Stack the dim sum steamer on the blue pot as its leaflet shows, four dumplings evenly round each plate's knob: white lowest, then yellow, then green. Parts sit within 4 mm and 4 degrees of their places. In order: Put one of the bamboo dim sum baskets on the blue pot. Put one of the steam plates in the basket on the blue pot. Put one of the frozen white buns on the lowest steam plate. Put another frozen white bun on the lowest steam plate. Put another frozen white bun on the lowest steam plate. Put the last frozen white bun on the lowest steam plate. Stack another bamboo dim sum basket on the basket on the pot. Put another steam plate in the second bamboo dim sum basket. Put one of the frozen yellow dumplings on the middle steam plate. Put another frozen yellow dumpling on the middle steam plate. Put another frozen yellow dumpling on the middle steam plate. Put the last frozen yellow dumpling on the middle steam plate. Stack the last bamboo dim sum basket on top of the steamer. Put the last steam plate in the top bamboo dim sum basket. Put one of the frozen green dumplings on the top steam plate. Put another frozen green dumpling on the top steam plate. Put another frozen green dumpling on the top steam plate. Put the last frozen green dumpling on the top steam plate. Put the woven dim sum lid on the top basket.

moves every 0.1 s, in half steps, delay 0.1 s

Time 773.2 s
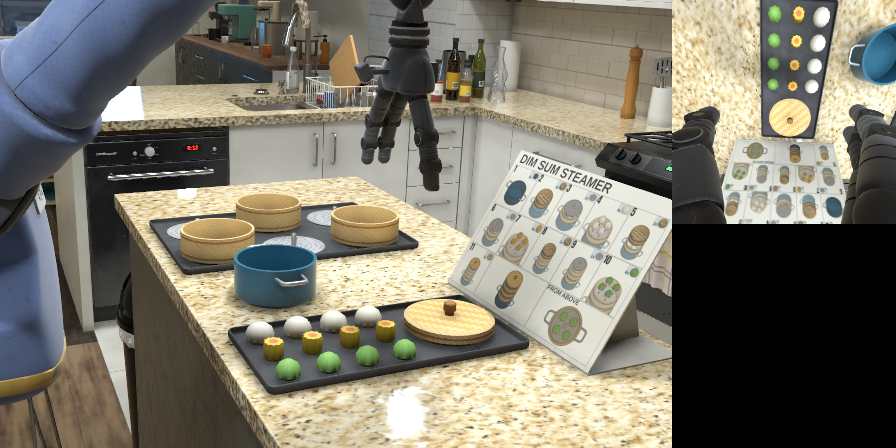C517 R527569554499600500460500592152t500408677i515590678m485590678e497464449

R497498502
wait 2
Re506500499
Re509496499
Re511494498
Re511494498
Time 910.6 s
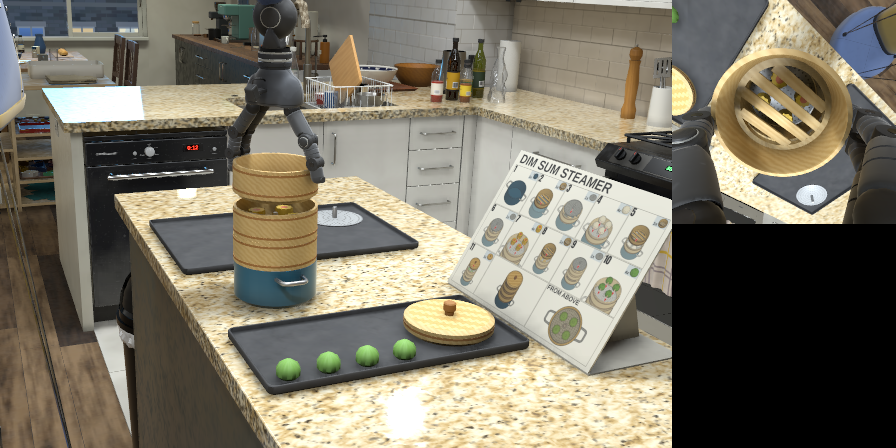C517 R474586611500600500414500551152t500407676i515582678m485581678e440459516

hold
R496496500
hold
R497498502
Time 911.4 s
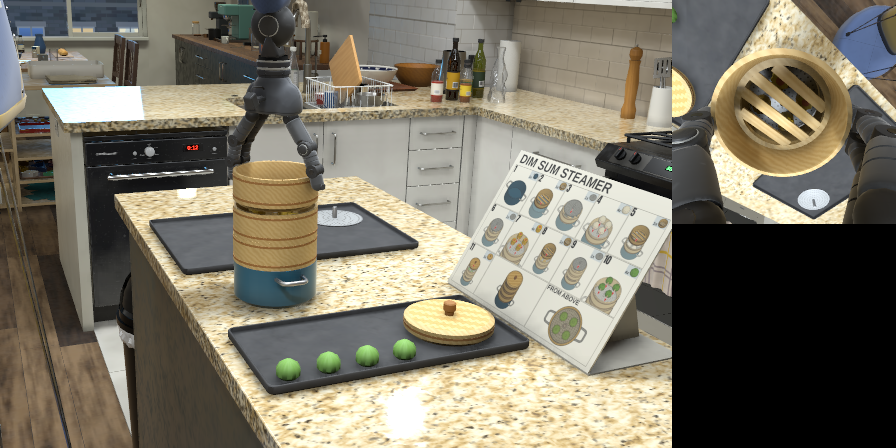C517 R474589611502600499414502551152t500406676i515581678m485581678e441461517

R497508502
R497508502
R497506502
R497504502
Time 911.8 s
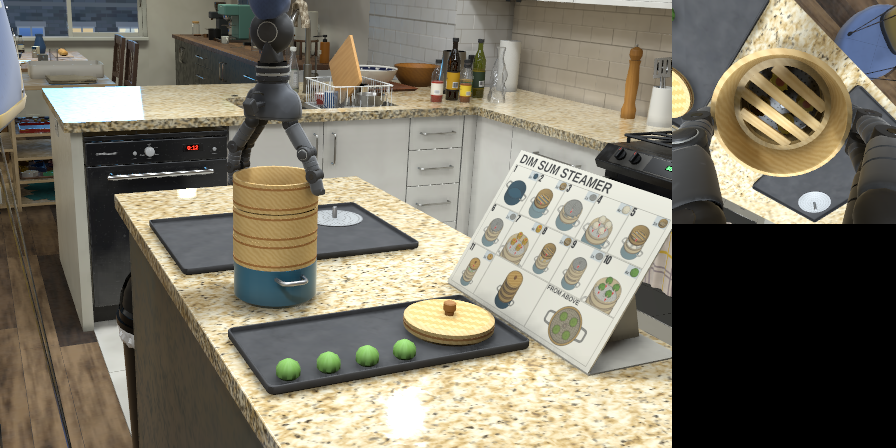C517 R474591611502600499414502551152t500406676i515581678m485581678e442462518

hold
hold
R497496502
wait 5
R499498503t500505502i500494501m500494501
Rt500501500i500500501m500500501
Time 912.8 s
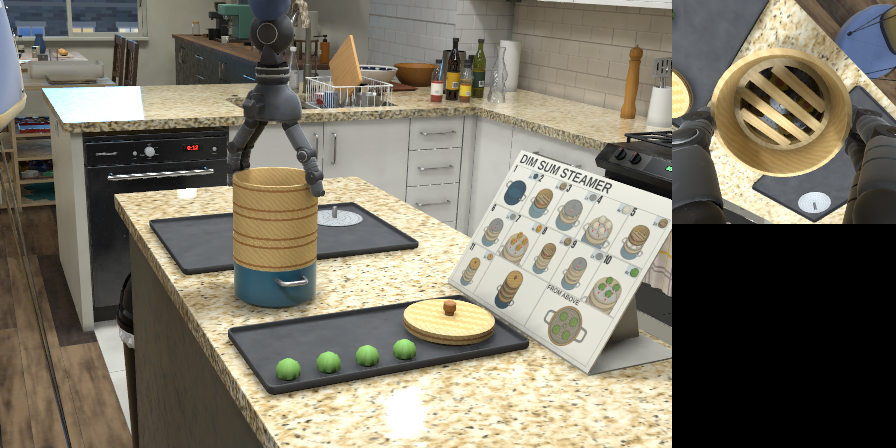C517 R474591611502600499414502551152t500406675i515581678m485581678e442463517

Rt500499500i500501500m500502500
Rt500497499i500503500m500503500
Rt500496498i500503500m500503500
Rt500493496i500512498m500511498
Rt500496497i500510497m500510497
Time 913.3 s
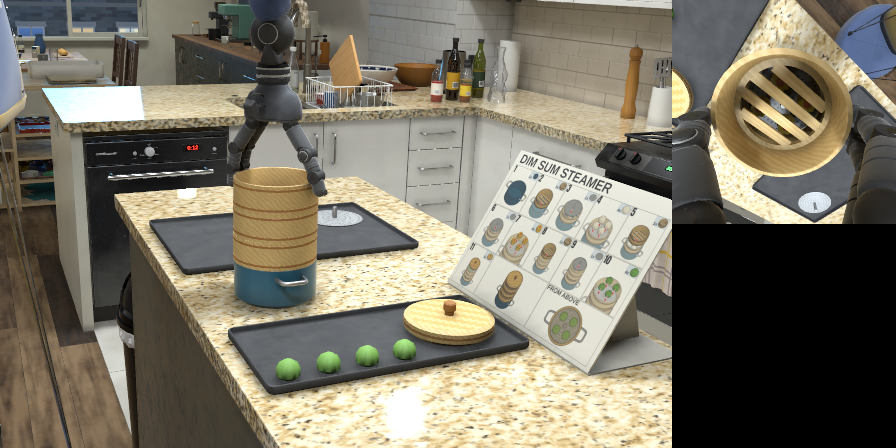C517 R474592612502600499414502551152t500402673i515586678m485586678e442463518

Rt500501501
Rt500504502i500502499
hold
Rm500501500
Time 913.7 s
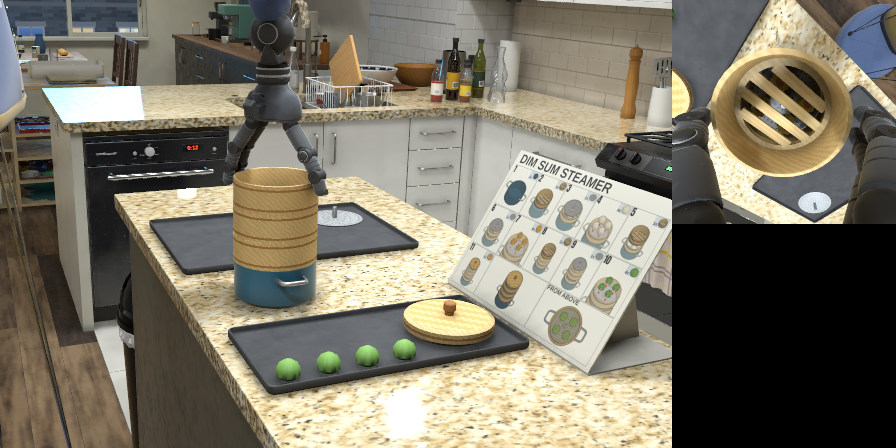C517 R474591612502600499414502551152t500403673i515595675m485596675e442463518

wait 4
R497496502
hold
R497496502
hold
hold
R497476502
R497454506
R504442530
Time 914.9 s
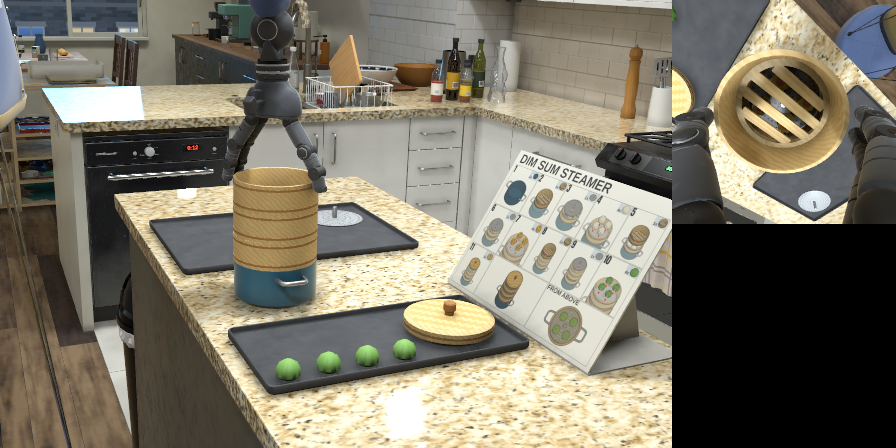C517 R474588612502600499414502551152t500403673i515595675m485596675e441462517

R509446559t500505503i500496503m500495503
R518464587500500500500t500513503i500488503m500487503e535476572
R523488602i500486502m500487502e544486588
R525504606i500488500m500489500e547502593
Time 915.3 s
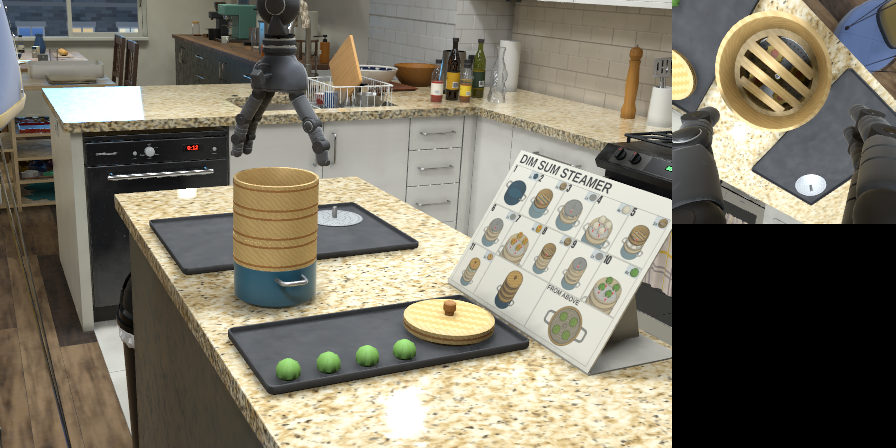C517 R477580625502600499414502551152t500412677i515587678m485586678e445456526

R523510607t500501500i500489500m500489500e547512596
R521516603t500507500i500489500m500489500e543516593
R520520602t500509500i500488500m500488500e538516593
R520522602502500499500t500509500i500489500m500489500
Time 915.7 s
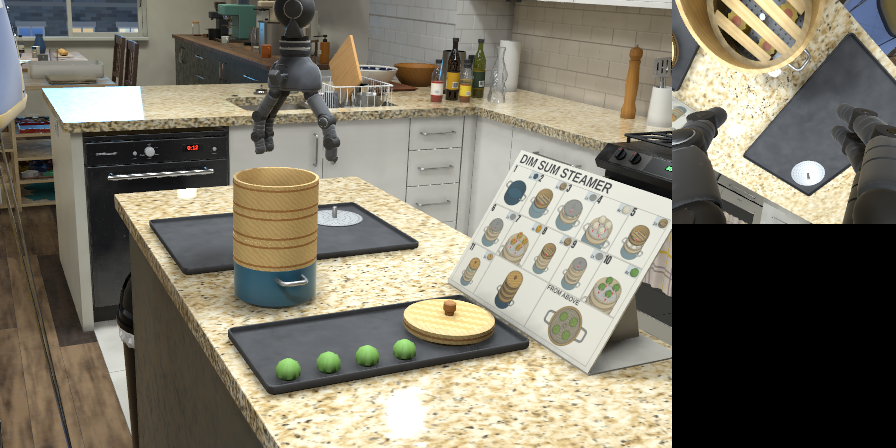C517 R482583647502600499414502551130t500420677i515572678m485572678e455457548

R521524603t500508500i500489500m500489500
R522526601t500508500i500488500m500488500
R522528601t500509500i500488500m500488500e524528597
R522530601502500499500t500509500i500488500m500488500e520528597
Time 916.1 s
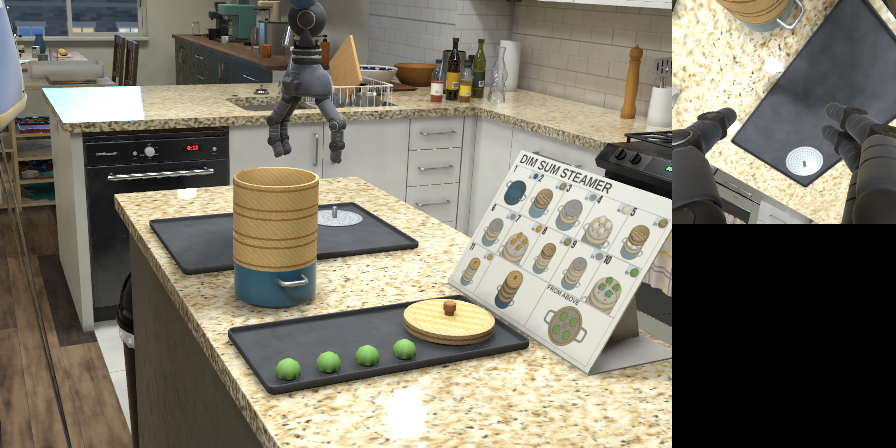C517 R487589669501600499414502551104t500431677i515557678m485558678e461461569

R522532601t500510500i500488500m500488500e516530595
R521532599t500510500i500488500m500488500
R521534599t500510500i500488500m500488500
R521536599t500510500i500488500m500488500
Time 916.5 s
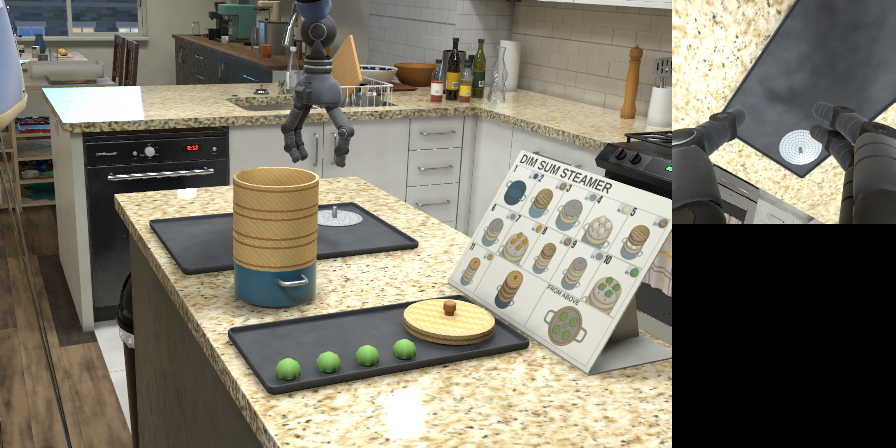C517 R491596690501600499414501551078t500443677i515543678m485543678e465467590

R522538596t500510500i500488500m500488500
R522540596t500511500i500488500m500488500
R521542595502500499500t500512500i500494500m500495500e492544605
R521544595t500512500i500496500m500495500
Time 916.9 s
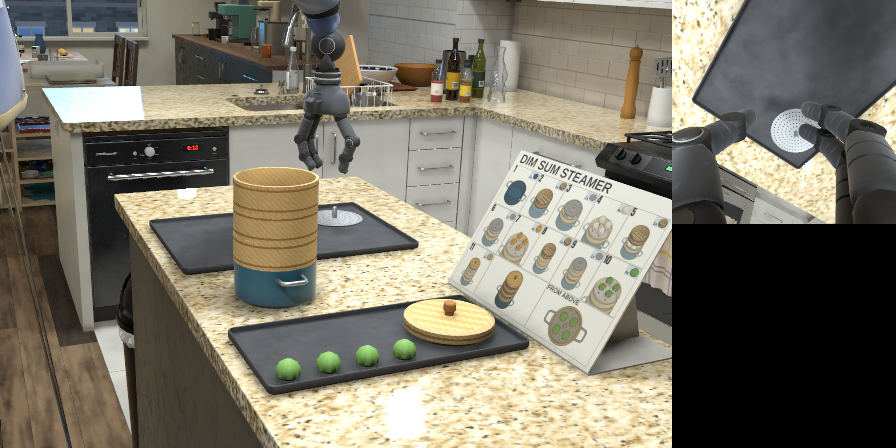C517 R496605711500600499414501551050t500456677i515528678m485529678e465476612

R521546592t500513500i500498500
R521550592t500502500m500498500
R520554586t500505498i500495498m500495498
R514556568t500505500i500499500m500499500
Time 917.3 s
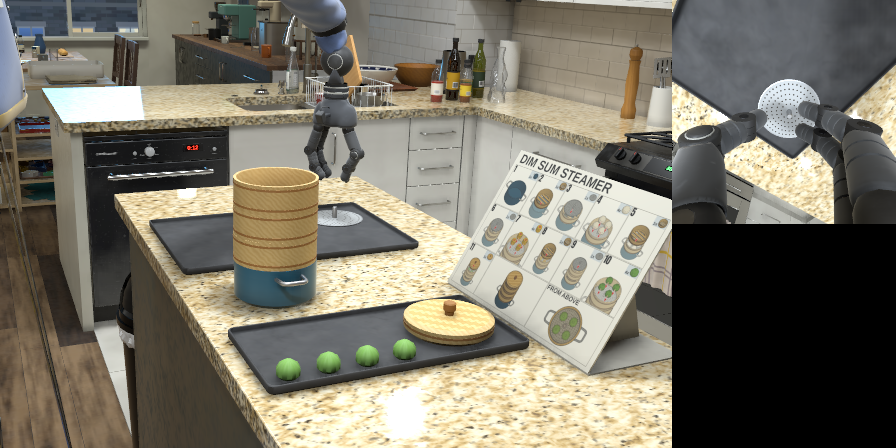C517 R501615730500600500414500551037t500467677i515526678m485526678e461486634

R509556548501500497500t500507498i500496499m500497499
R504546523t500512497i500492498m500492498
R502534503t500501500i500502500m500502500
R500516496m500504501
